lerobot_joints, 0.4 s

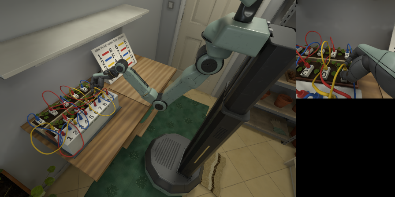R joints -9 20 112 12 -87 36, 670 193 934, 8 54 -84, 98 -18 -3, 10, tips 20 35 149, 21 76 149, 8 53 89, -13 48 79. Torso joints 570. Base. Camera 84 674 1613, 27 -64 -72, -88 -46 9
{"j1.pos": -9.5, "j2.pos": 20.3, "j3.pos": 112.2, "j4.pos": 12.3, "j5.pos": -87.0, "j6.pos": 36.1, "grip.pos": 9, "thumb_x.pos": 20.0, "thumb_y.pos": 35.3, "thumb_z.pos": 148.7, "index_x.pos": 20.7, "index_y.pos": 76.3, "index_z.pos": 149.4, "middle_x.pos": 8.2, "middle_y.pos": 52.7, "middle_z.pos": 89.3, "ring_x.pos": -13.4, "ring_y.pos": 48.2, "ring_z.pos": 79.1, "t1.pos": 569.5, "forward.pos": 0.0, "left.pos": 0.0, "turn_left.pos": 0.0}

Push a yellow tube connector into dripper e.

{"j1.pos": -7.7, "j2.pos": 21.0, "j3.pos": 114.0, "j4.pos": 13.6, "j5.pos": -89.7, "j6.pos": 35.4, "grip.pos": 11, "thumb_x.pos": 19.5, "thumb_y.pos": 34.7, "thumb_z.pos": 148.7, "index_x.pos": 20.1, "index_y.pos": 81.0, "index_z.pos": 149.5, "middle_x.pos": 7.2, "middle_y.pos": 52.0, "middle_z.pos": 90.4, "ring_x.pos": -13.3, "ring_y.pos": 48.4, "ring_z.pos": 79.5, "t1.pos": 569.5, "forward.pos": -0.1, "left.pos": 0.0, "turn_left.pos": 0.0}
